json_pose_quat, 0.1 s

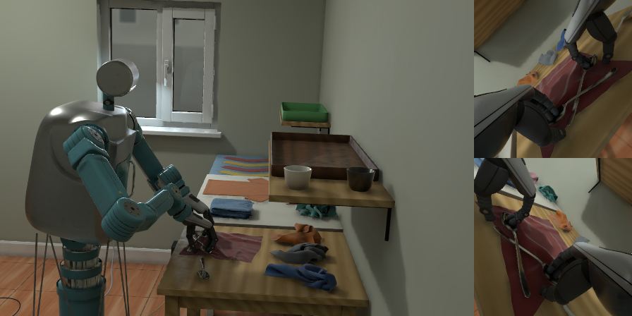R 439 -113 18, 6 2 -100, 93 36 7, 26, tips 15 26 124, 21 67 126, 4 67 125. L 413 49 20, 6 -1 -100, -98 17 -7, 25, tips 15 -27 124, 21 -68 125, 4 -67 125. Base. Camera 613 -1930 710, -4 98 -21, 100 4 4
{"right": {"position": [0.439, -0.113, 0.018], "rotation": [0.020, 0.566, 0.824, 0.027], "gripper": 0.026, "thumb": [0.015, 0.026, 0.124], "index": [0.021, 0.067, 0.126], "middle": [0.004, 0.067, 0.125]}, "left": {"position": [0.413, 0.049, 0.020], "rotation": [0.020, -0.643, 0.765, -0.026], "gripper": 0.025, "thumb": [0.015, -0.027, 0.124], "index": [0.021, -0.068, 0.125], "middle": [0.004, -0.067, 0.125]}, "base": [0.000, 0.000, 0.000]}

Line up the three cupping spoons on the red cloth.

{"right": {"position": [0.439, -0.114, 0.017], "index": [0.021, 0.068, 0.126]}, "left": {"gripper": 0.026}}
